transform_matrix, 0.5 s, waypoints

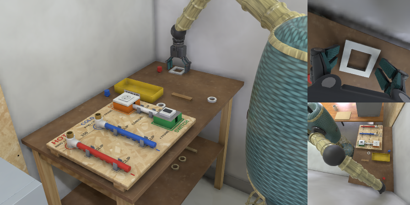R 799 -634 12, 0 0 -100, -100 -2 0, 104. Base. Camera 10 809 739, 48 -72 -50, -84 -54 -3
matrix: 0.020 -1.000 -0.004 0.799 -1.000 -0.020 -0.005 -0.634 0.005 0.004 -1.000 0.012; gripper: 0.104
base: 0.000 0.000 0.000

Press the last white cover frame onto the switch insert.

matrix: 0.020 -1.000 -0.004 0.799 -1.000 -0.020 -0.004 -0.634 0.004 0.005 -1.000 0.013; gripper: 0.078
